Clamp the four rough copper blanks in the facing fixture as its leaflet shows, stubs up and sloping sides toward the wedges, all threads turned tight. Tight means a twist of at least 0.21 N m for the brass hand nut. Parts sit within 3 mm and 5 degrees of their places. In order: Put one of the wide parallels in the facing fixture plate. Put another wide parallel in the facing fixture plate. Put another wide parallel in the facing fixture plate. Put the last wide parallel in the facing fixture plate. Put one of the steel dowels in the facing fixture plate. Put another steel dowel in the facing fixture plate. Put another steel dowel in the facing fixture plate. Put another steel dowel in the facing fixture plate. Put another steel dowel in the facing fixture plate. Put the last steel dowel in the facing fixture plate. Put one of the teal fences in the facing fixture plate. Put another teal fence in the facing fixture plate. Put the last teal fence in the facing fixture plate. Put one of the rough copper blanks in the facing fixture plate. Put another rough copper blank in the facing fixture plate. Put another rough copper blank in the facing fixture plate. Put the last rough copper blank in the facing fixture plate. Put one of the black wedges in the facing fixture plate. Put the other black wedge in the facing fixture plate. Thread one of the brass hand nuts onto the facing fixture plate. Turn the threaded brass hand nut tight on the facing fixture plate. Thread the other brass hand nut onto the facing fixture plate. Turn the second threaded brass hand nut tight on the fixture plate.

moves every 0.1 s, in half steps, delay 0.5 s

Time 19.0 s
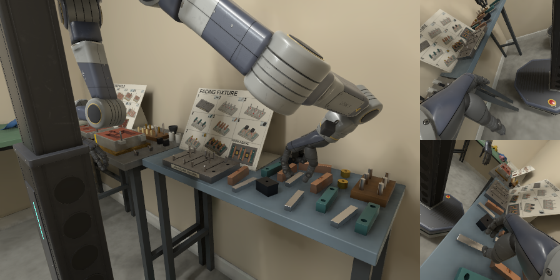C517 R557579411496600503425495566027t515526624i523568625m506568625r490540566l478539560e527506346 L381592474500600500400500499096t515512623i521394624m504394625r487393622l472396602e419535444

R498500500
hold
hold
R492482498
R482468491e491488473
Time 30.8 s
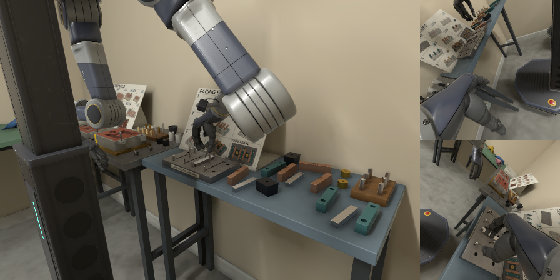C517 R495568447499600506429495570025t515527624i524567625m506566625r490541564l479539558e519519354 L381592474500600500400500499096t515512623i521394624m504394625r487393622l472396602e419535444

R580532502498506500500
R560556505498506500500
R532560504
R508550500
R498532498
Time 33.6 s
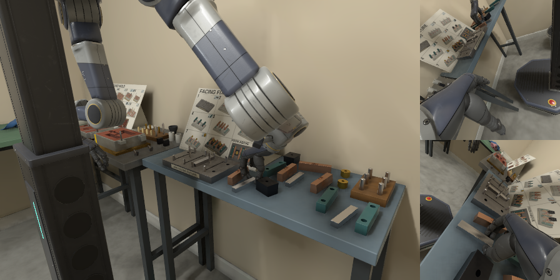C517 R531592439497600504435495576019t515530624i524563626m506564625r490541566l478539559e520518354 L381592474500600500400500499096t515512623i521394624m504394625r487393622l472396602e419535444

Rt502526492i498489497m500493496
Rt502525491i498488496m499491495r500500497l501501497
Ri498486495m499490495r500500497
Rm499489495r500500497l500500498
Rr500500497l500500498
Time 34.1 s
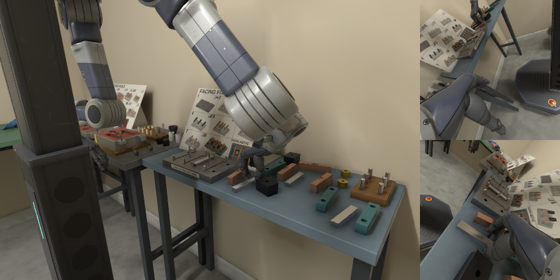C517 R530592439497600504435495576016t515529624i524559625m506559625r490541566l478539559e520518354 L381592474500600500400500499096t515512623i521394624m504394625r487393622l472396602e419535444

Rr500500497l500500498
hold
R498494500r500501497l500501498
R498484500
R500472498
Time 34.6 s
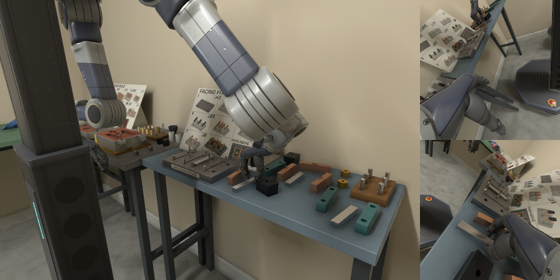C517 R531592439497600504435495576012t515532624i524559626m506560625r490541561l479540555e520518354 L381592474500600500400500499096t515512623i521394624m504394625r487393622l472396602e419535444

R500460498t503523491r499501498l500501498e513482489
R496446502
R492432506498498502500
R483428519496496504500
R468434540496494506500
R455450558496492506500
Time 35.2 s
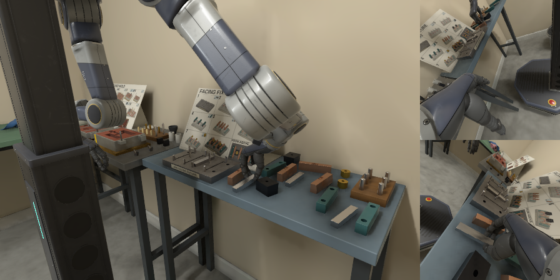C517 R531589439497600504435495576012t515532624i524559626m506560625r490542557l478541552e521517353 L381592474500600500400500499096t515512623i521394624m504394625r487393622l472396602e419535444

R448472569494492506500e541498562
R444490575494494506500e538502574
R442500575494494506500e528506578
R446518567496494506500e514512579
R453542557496494504500
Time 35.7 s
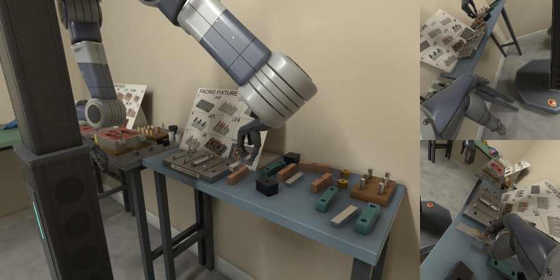C517 R527572444495600502433495574012t515532624i525559626m506560625r490542556l478542551e527512354 L381592474500600500400500499096t515512623i521394624m504394625r487393622l472396602e419535444

R468554540498494504500
R483552517
R496538504500500500500
R498522498
R500510498
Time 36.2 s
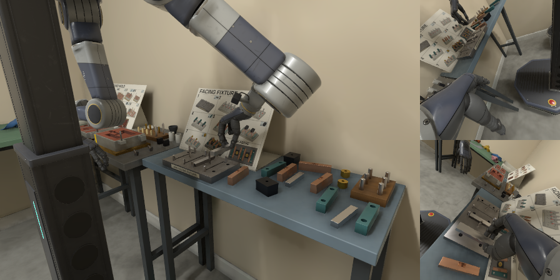C517 R512571463490599495429496570012t515532624i525559626m506560625r490542556l478542551e535513374 L381592474500600500400500499096t515512623i521394624m504394625r487393622l472396602e419535444

R500504498
hold
hold
R498498498
hold
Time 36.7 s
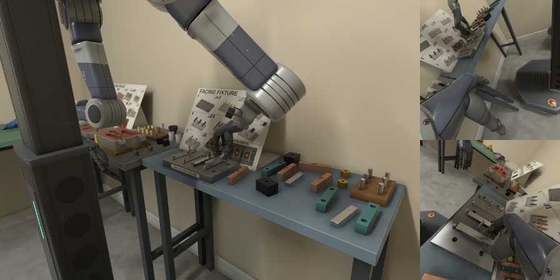C517 R508583469488599493427496568012t515532624i524559626m506560625r490542556l478542551e533517382 L381592474500600500400500499096t515512623i521394624m504394625r487393622l472396602e419535444

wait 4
R498502500504502496500
R496506500509506490500
R496506498506504492500
R498504498
R500502498502500500500t504523491m499490496r500501500
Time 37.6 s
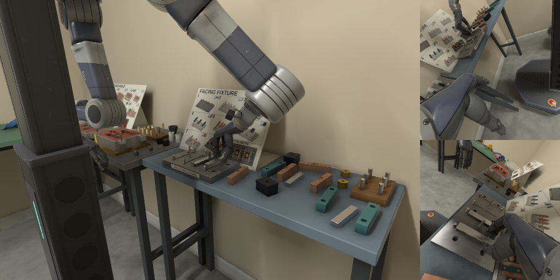C517 R508584469488599493427496568012t515532624i524559626m506560625r490542556l478542551e532518382 L381592474500600500400500499096t515512623i521394624m504394625r487393622l472396602e419535444

R502500496
hold
R496498498e506494500
R494498498
R496498498498500502500
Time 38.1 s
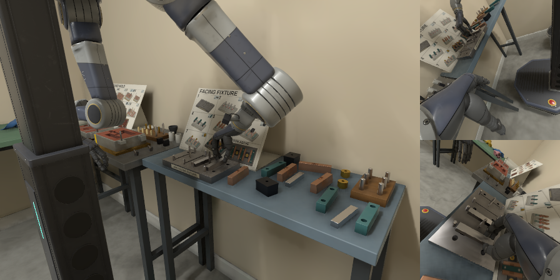C517 R508585469493600498428497570012t515532624i525559626m506560625r490542556l478542551e530519380 L380592474500600500400500499096t515512623i521394624m504394625r487393622l472396602e419535444

R496500500496500504500
R498502502496498504500
R500502500496500504500
R500500498498504502500
R500500498
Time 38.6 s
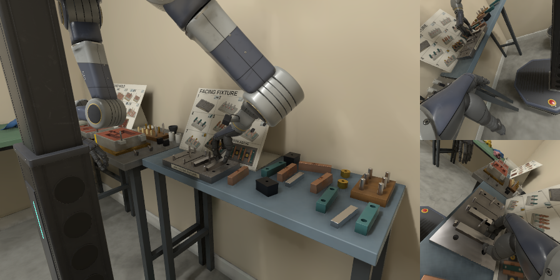C517 R508586468493600498428496570012t515532624i525559626m505560625r490543556l478542551e531519379 L381592474500600500400500499096t515512623i521394624m504394625r487393622l472396602e419535444

R498500500500500500500
R498500500
hold
hold
Rt502512497i498493498m500495498
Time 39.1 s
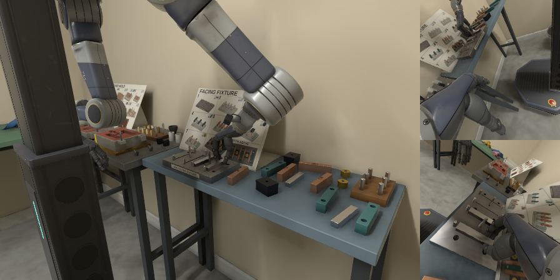C517 R508587468490599495429496570012t515532624i524559626m505560625r490543556l478542551e531519381 L381592474500600500400500499096t515512623i521394624m504394625r487393622l472396602e419535444

Rt499500500i500499500m500499500
Rt500498500i500501500m500501500
R500502498t500497500i500503500m500503500
Rt500497500i500504500m500504500
Rt500495500i500507500m500506500r500499502l500499501
Rt500495500i500505499m500506500r501497503l501498505
Rt500495500m501505500r500498506l500499504
Rt500496501m501502501r500499504l501498504
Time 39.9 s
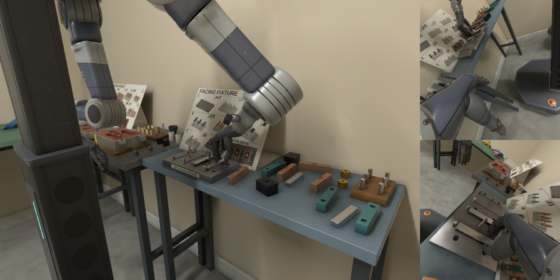C517 R508587469490599495429496570015t515530624i525560626m506561625r490543556l478542551e531519381 L380592474500600500400500499096t515512623i521394624m504394625r487393622l472396602e419535444

Rt500498501m501499501r500500507l501499505
Rt500504500i499498500m500498500r500500504
R498502498t501512497i499494499m500495498r500500501l500501500
Rt501516496i499492499m499493498r500500497l501500497
Rt501510498i499495499m500496499l501500497
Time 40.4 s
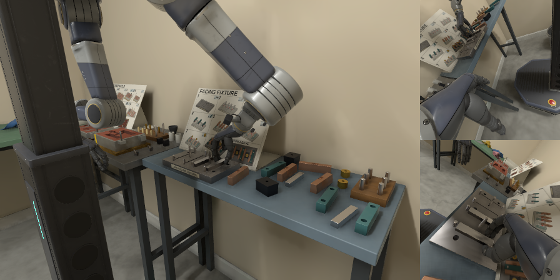C517 R508587469490599495429496570025t515527624i524567625m506568625r490540559l478540554e531519381 L380592474500600500400500499096t515512623i521394624m504394625r487393622l472396602e419535444

R496488500t500501500i500501500m500502501r500500497l501501498
R496470500500504500500t499494501i500504500m500505501r500501497l500501498
R500456496500512500500i500503501m500504501r500501500l500501500
R505454490500522500500i500503501m500502501r500500502l500500502
R511456485502530500500
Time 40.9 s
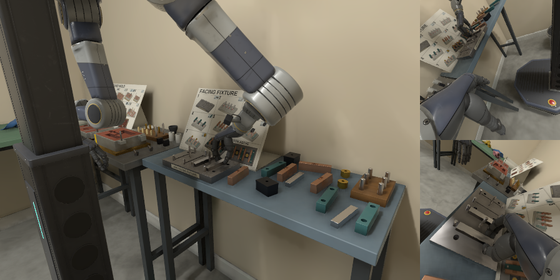C517 R508587468490599495429497570016t516532623i523562624m506563624r490540563l479539557e531519381 L381592474500600500400500499096t515512623i521394624m504394625r487393622l472396602e419535444

R513462479502534498500r500500502e491494445
R518468473500536498500r500500502l500500502
R522474469500536500500
R522482467500536500500r500500502l500500502
R522488465500536498500
